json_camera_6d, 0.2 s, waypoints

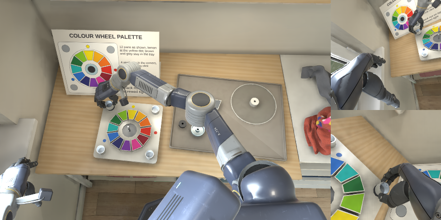R -242 -27 1151, 0 42 91, -99 10 -4, 26, tips 15 26 124, 24 67 125, 6 67 125, -10 43 56, -22 42 51. L -376 211 779, 1 42 91, 33 86 -39, 96, tips 15 12 123, 21 -106 124, 4 -106 125, -13 -107 122, -28 -104 102. Base. Camera 1847, 0 -41 -91
{"right": {"position": [-0.242, -0.027, 1.151], "rotation": [0.108, 0.903, -0.416, -0.994, 0.099, -0.042], "gripper": 0.026, "thumb": [0.015, 0.026, 0.124], "index": [0.024, 0.067, 0.125], "middle": [0.006, 0.067, 0.125], "ring": [-0.010, 0.043, 0.056], "little": [-0.022, 0.042, 0.051]}, "left": {"position": [-0.376, 0.211, 0.779], "rotation": [0.945, -0.300, 0.131, 0.327, 0.859, -0.394], "gripper": 0.096, "thumb": [0.015, 0.012, 0.123], "index": [0.021, -0.106, 0.124], "middle": [0.004, -0.106, 0.125], "ring": [-0.013, -0.107, 0.122], "little": [-0.028, -0.104, 0.102]}, "base": [0.000, 0.000, 0.000]}

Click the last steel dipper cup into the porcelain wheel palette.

{"right": {"position": [-0.241, -0.027, 1.153], "rotation": [0.107, 0.905, -0.412, -0.994, 0.099, -0.042], "gripper": 0.011, "thumb": [0.017, 0.043, 0.120], "index": [0.023, 0.058, 0.123], "middle": [0.006, 0.060, 0.122], "ring": [-0.010, 0.042, 0.056], "little": [-0.022, 0.042, 0.050]}, "left": {"position": [-0.376, 0.212, 0.778], "rotation": [0.945, -0.299, 0.132, 0.327, 0.859, -0.393], "gripper": 0.096, "thumb": [0.015, 0.012, 0.123], "index": [0.021, -0.106, 0.124], "middle": [0.004, -0.106, 0.125], "ring": [-0.013, -0.107, 0.122], "little": [-0.028, -0.104, 0.102]}, "base": [0.000, 0.000, 0.000]}
